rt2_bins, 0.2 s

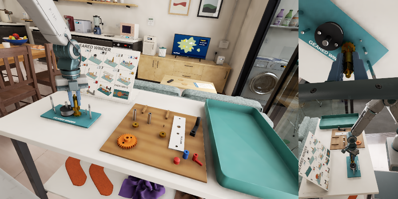R 476 162 75, 0 0 -100, 82 -58 0, 16. Camera 100 -329 406, 82 33 -46, 42 -90 10

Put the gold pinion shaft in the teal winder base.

0 128 128 124 128 128 128 238
